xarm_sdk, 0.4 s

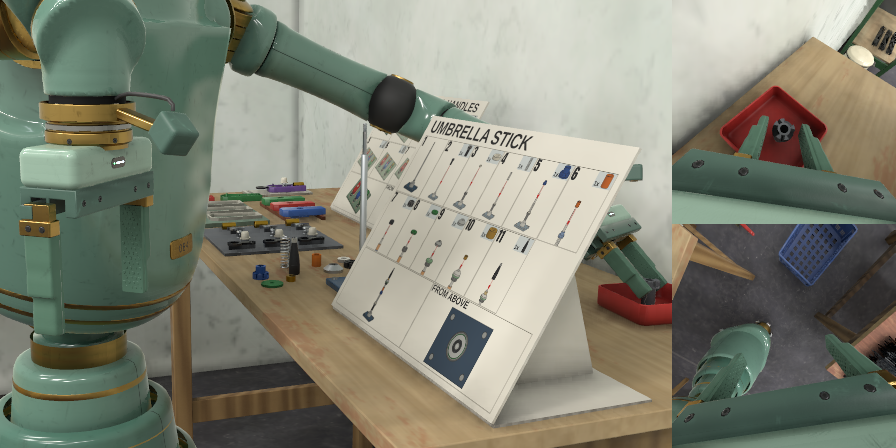R 291 -407 161, 0 0 -100, 0 -100 0, 110. L 735 262 42, 66 -31 -68, -42 -91 0, 43. Base. Camera 662 -983 353, -29 94 -19, 96 29 1
right.set_servo_cartesian([290.8, -406.6, 161.4, -180.0, 0.1, -0.1])
right.set_gripper_position(850)
left.set_servo_cartesian([735.0, 262.2, 41.9, 179.6, -47.2, -24.7])
left.set_gripper_position(331)
base.move(0.0, 0.0, 0.0)

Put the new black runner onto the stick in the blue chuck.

left.set_servo_cartesian([704.1, 278.3, 89.9, 179.7, -47.3, -26.2])
